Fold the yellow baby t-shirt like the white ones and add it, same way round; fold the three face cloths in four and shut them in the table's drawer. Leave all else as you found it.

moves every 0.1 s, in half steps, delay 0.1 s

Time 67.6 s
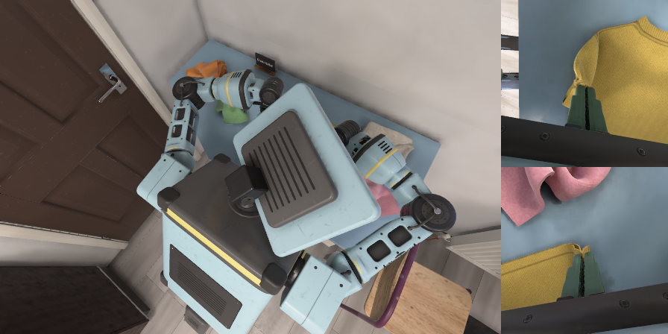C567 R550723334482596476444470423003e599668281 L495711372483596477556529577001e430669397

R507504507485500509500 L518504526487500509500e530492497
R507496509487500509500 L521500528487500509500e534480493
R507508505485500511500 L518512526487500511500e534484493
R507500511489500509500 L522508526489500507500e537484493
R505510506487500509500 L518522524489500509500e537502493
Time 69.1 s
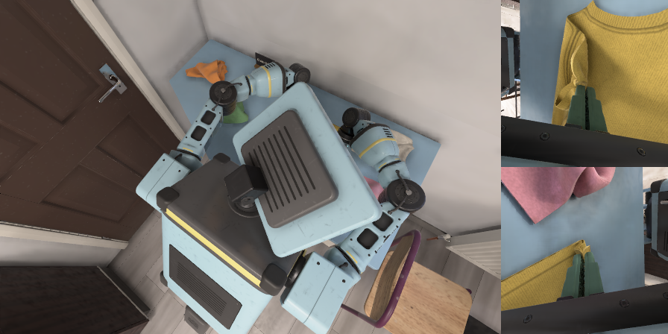C567 R554727340461575446456434440003e590677294 L509724392461576447544565561001e461671389

R502504504492500505500e489498513 L507518509493502507500e551498467
R502504502494500503500 L507508507496500502500e532498479
Le511498493
hold
hold
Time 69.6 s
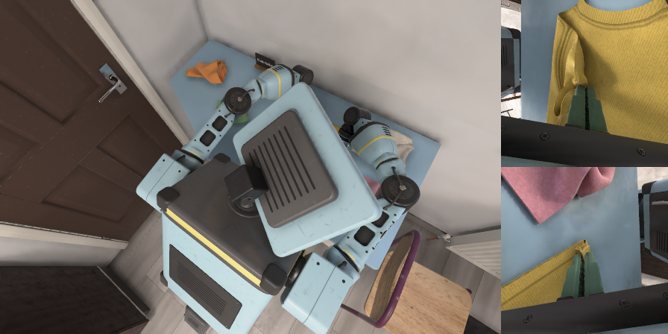C567 R555728341458570443458429444003e588677297 L511728393458571443542570557001e471672383

hold
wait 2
R498502498502500500500 L502504504502500498500
R498504498504500498500 L505508506504500498500
R500504498506500495500 L505508506506500497500
R500502498506500495510 L502506504506500495510
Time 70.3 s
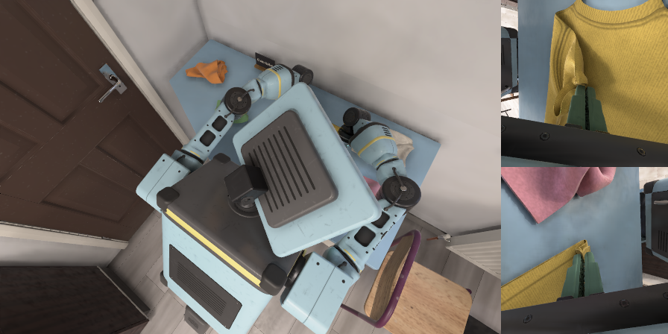C567 R554729340459572444457430442003e589677296 L511728394459572444542569558001e471672383

R500502500508500495504 L500504504507500493506
R500500502508500495508 L500502502509500493510
R500500502507500493500 L502500502509500493500
R502500500509500493513 L502500502507500493505
R500500500509500493500 L502498500507500493500
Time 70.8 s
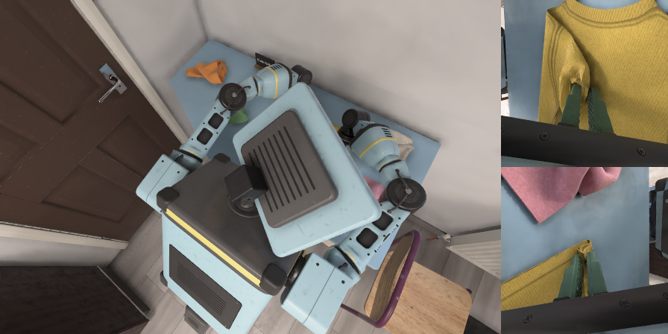C567 R554729340463577449454437438011e591675294 L511729395463578450546562563011e467668386

R502498502509500493506 L500498500509500493506
R500498502509500493500 L500498502509500493500
R502498502509500493506e505482493 L500496502509500493505
R502496502507500493500 L500496500509500493500
R500496502508500495500 L500494500507500493500
